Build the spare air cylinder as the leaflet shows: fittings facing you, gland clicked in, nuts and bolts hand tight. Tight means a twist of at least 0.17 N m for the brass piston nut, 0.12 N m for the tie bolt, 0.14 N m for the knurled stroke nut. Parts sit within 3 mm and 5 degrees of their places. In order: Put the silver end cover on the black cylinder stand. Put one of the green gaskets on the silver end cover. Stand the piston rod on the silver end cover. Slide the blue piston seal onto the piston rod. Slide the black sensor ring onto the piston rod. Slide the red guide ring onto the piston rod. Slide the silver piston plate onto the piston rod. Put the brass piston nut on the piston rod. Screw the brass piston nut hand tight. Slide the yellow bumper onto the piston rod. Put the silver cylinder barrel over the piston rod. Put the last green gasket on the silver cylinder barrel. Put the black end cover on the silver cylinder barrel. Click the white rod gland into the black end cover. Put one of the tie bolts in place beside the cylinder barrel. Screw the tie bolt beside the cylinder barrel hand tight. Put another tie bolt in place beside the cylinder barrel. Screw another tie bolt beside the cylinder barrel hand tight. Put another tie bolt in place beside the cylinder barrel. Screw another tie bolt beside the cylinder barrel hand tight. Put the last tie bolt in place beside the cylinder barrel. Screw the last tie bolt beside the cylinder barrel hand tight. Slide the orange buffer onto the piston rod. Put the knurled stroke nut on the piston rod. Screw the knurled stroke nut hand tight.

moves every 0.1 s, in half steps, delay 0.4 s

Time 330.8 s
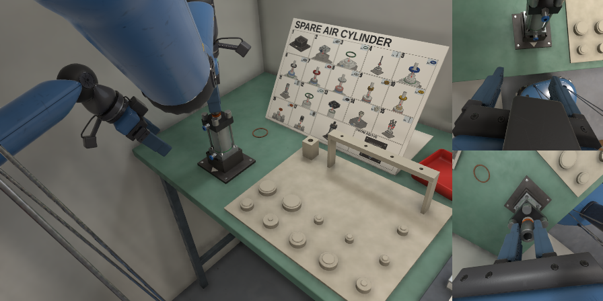C538 R475615436500600500483499401024e476553357 L442624420545586522545500411080e376566338

R500506502500618500500
R500506502500618500500
R500506504500618500500
R502506502500618500500
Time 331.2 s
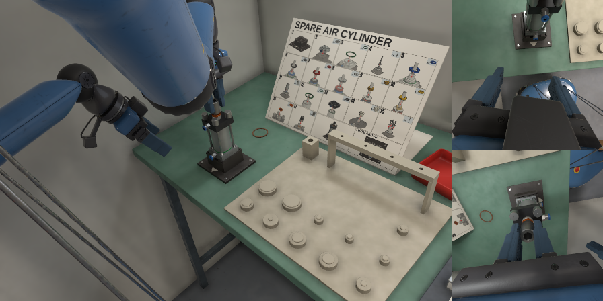C538 R475615436500600500412500452024e476554356 L442624420545586522545500411080e376566338

R502506502500618500500
R502504502500618500500
R502504502500618500500
R502506502502620500500
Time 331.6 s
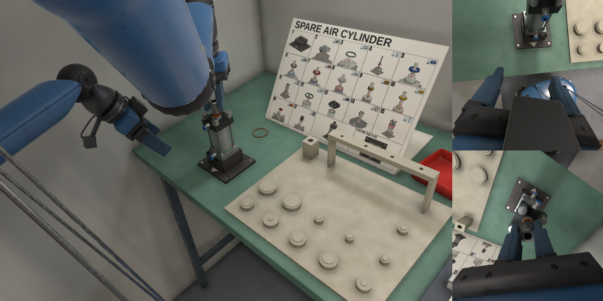C538 R475615436500600500407500537024e476554356 L442624420545586522545500411080e376566338

R500506502502618500500
R502506502502618500500
R502504502500618500500
R502504502500620500500
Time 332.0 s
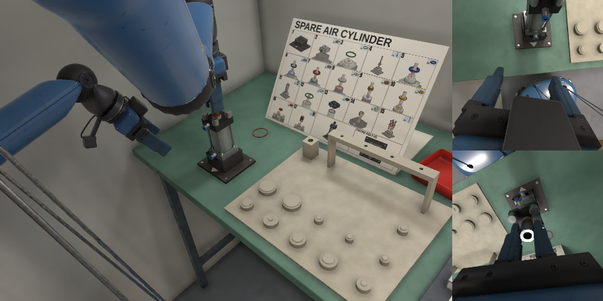C538 R475615436500600500471500596023e476553357 L441624420545586522545500411080e376566338

R502504502502610500514
R502504500502568500507
R502504502502526500500
R502504502
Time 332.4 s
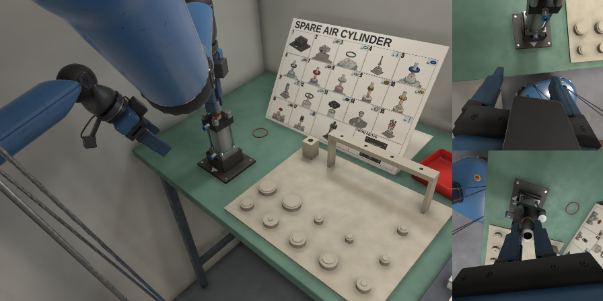C538 R475615436500600500556500583023e476553357 L441624420545586522545500411080e376566338

R500502500500492500500
R500500500500450500500
R500498500500406500500
R500498500500386500500
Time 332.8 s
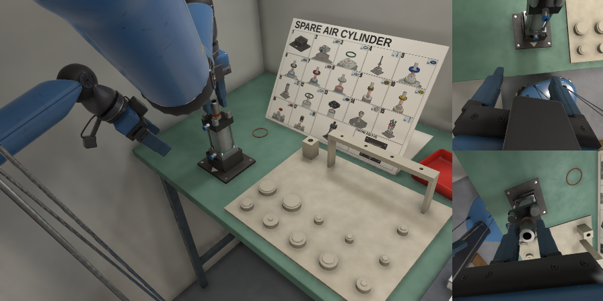C538 R475615436500600500585500553032e476554356 L442624420545586522545500411080e376566338

R500498500500384500500
R500498500500382500500
R500500500500382500500
R500500498500382500500
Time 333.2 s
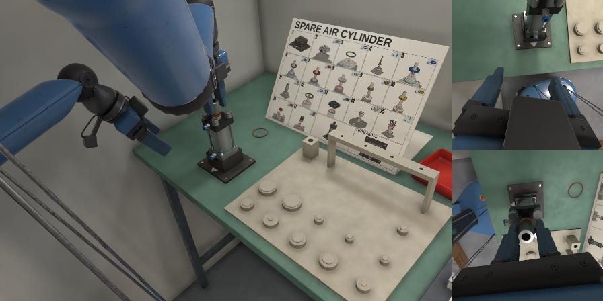C538 R475616436500600500551500586030e476554356 L442624420545586522545500411080e376566338

R498498498500382500500
R498498500500384500500
R500500500500384500500
R500500500500382500500
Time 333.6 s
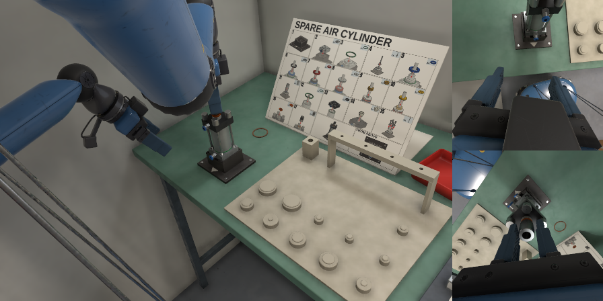C538 R475615437500600500466500594030e476554356 L442624420545587522545500411080e376566338

R500498500500382500500
R500498500500384500500
R500498500500382500500
R500500498500382500500
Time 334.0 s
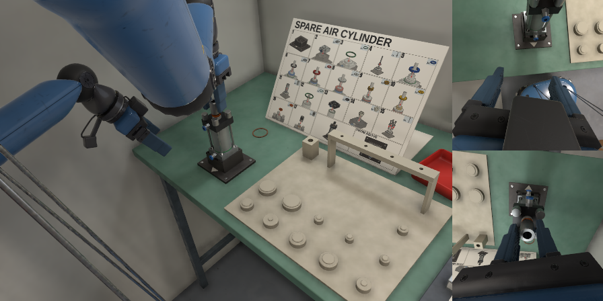C538 R475615436500600501405500532030e476554356 L442624420545586522545500411080e376566338

R500500498500382500500
R502498500500384500500
R502498500500384500500
R500498500500384500500
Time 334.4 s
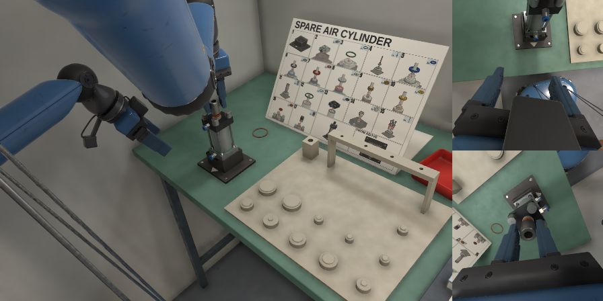C538 R475615437499600500416500446030e476554356 L442624420545587522545500411080e376566338

R500498500500382500500
R500498500502382500500
R500500500502382500500
R500500500500382500500
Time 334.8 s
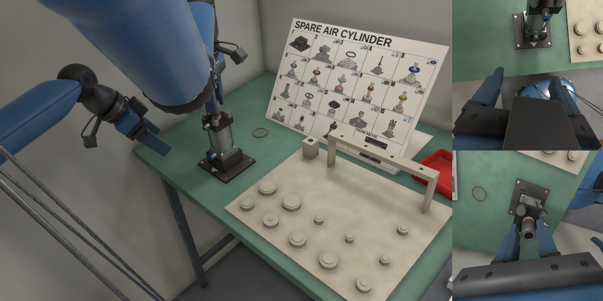C538 R475615436499600500477499403030e476553357 L442624420545586522545500411080e376566338

R500498500500392500489
R500498500500432500500
hold
hold
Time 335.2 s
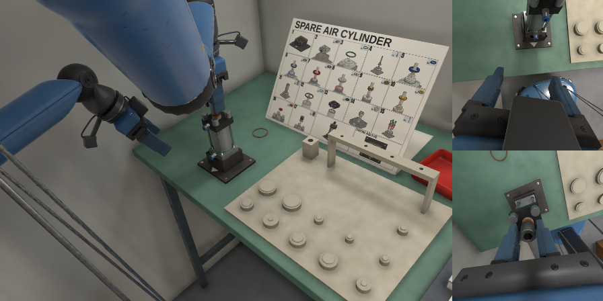C538 R475615436500600500570500428030e476553357 L442624420545587522545500411080e376566338

hold
R500500500500500500494
hold
hold
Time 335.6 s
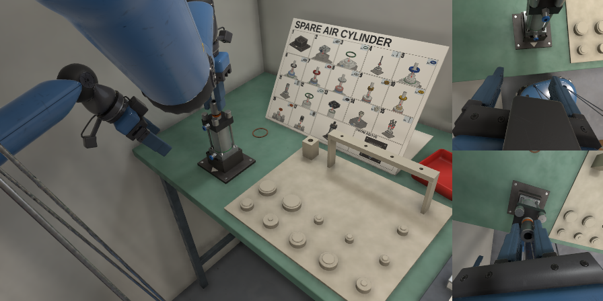C538 R475615436500600499593500462024e476553357 L442624420545586522545500411080e376566338

R500504498500550500500
R500506498500600500500
R500506498500616500500
R500506500500618500500
R500506500500618500500
R500506500500618500500
